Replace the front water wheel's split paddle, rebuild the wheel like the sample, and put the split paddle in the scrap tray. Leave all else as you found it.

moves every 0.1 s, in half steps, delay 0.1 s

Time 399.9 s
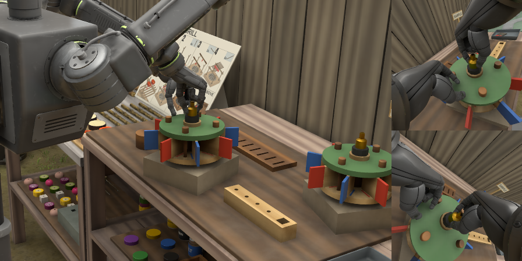C521 R504633629501600500597499525008t509525604i515554605m506538553r491536547l482535543e515546570 L497640642502591458400501498012t512478604i513443606m505463562r492466555l482467550e407573682

Rt499499500 L498498496
R500496496t500498500i500501500 L499492497i499496500
R500486496500490500500t500498500i499501500 L499486497
R500470496500480500500t501493500i499505500m500500501r500499501l500500501 L499476497
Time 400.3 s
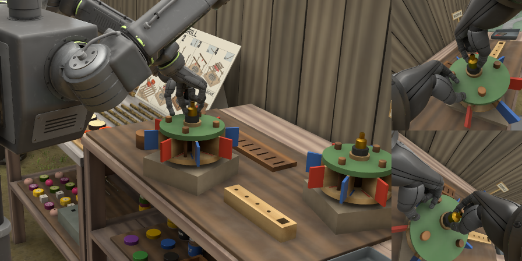C521 R504633628500600500597500525011t507524604i515557606m506538553r491536547l482535543e515546570 L497639642501591458400500498016t512480604i512441606m505463562r492466555l482467550e407573682

R499446495500468500500t503489500i499512499m500499505r501498503l500500502e501462454 L493454500i500501500
R499428490502462501500t504487500i499514499m500500505r500499505l501498504e502454436 L484432507504498500500i501502500
R500428472505458503500i499509500m500500505l501497504 L468422519509496501500
R501436454508458507500i499502500m499500505r500500502l501498504 L452422528513494501500
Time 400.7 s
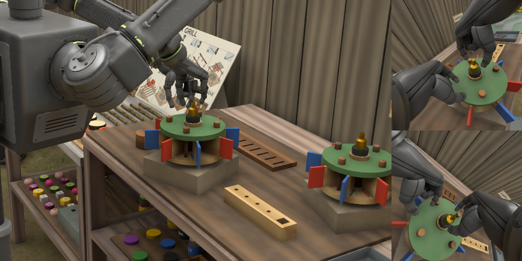C521 R504625628500600500592500540026t510514604i514567605m506537557r492534550l482535545e515541563 L496633643501591458400500498016t512480604i512440606m505463562r492466555l482467550e404570682

R505446436508458509500r500500502l500500503 L443426534518492501500e430456494
R506452425510458510500 L441428538518492501500e424456491
R506456421510458510500t501500500m500500501r500500502l500500501 L440428540518492501500e425466489
R505456420510458510500r500500502l500500501 L441432538517492503500
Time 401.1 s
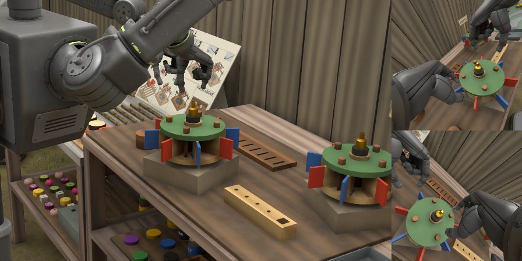C521 R505615619495600504579501562032t512509604i513570605m505537562r492534553l482533549e521538542 L488620649503594467400501493016t512480604i513441606m505463562r492466555l482467550e392562681

R505458420510458510500 L457452526512494503500
R503460426511460509500
R502472448508472507500r500500501 L494494503
R502486473
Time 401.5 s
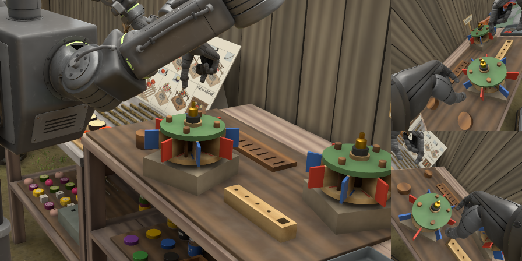C521 R505608605488599509561500579032t512509604i513570605m505537562r492534555l482533550e526546515 L480611654503597474401501489016t512480604i513441606m505463562r492466555l482467550e383559680

hold
hold
hold
hold
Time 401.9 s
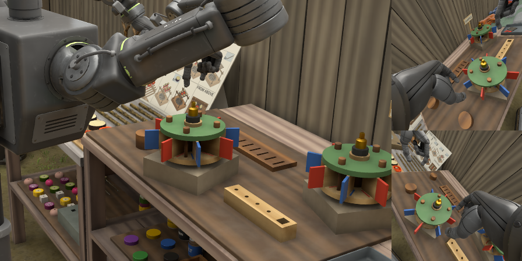C521 R506606602486598510556500583032t512509604i513570605m505537562r492534555l482533550e526549508 L480611654503597474401500489016t512480604i513441606m505463562r492466555l482467550e383559680

hold
hold
hold
hold
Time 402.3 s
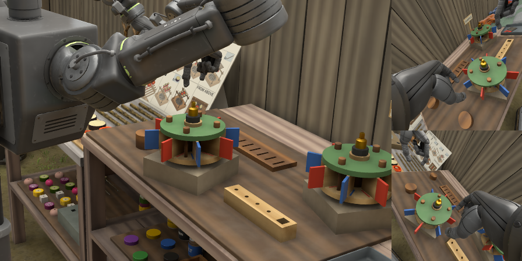C521 R506606602486599509556500583032t512509604i513570605m505537562r492534555l482533550e526549509 L480611654503597474401500489016t512480604i513441606m505463562r492466555l482467550e383559680

hold
hold
hold
hold
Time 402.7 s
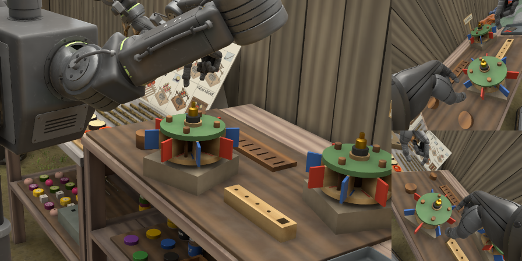C521 R506606602486599509556500583032t512509604i513570605m505537562r492534555l482533550e526549509 L480611654503597474401500489016t512480604i513441606m505463562r492466555l482467550e383559680

hold
hold
hold
hold
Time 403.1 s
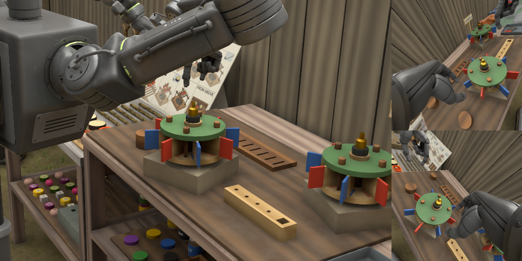C521 R506606602486599509556500583032t512509604i513570605m505537562r492534555l482533550e526549509 L480611654503597474401500489016t512480604i513441606m505463562r492466555l482467550e383559680

done
